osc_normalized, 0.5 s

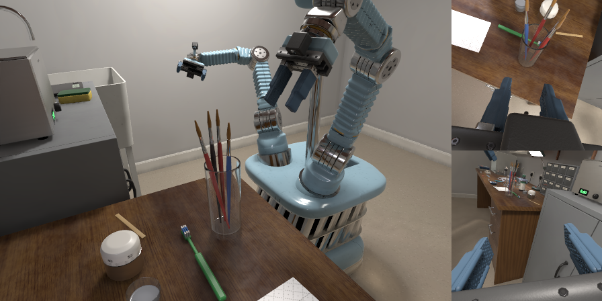R 374 -313 161, 42 90 -7, 85 -37 37, 94. L 465 442 234, 64 13 -76, 24 -97 4, 40. Camera 789 877 391, -38 -82 -43, -89 44 -5

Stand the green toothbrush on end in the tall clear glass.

[0.000, 0.000, 0.000, 0.000, 0.000, 0.000, -1.00, 0.006, -0.249, -0.182, 0.283, 0.302, -0.304, 0.14]
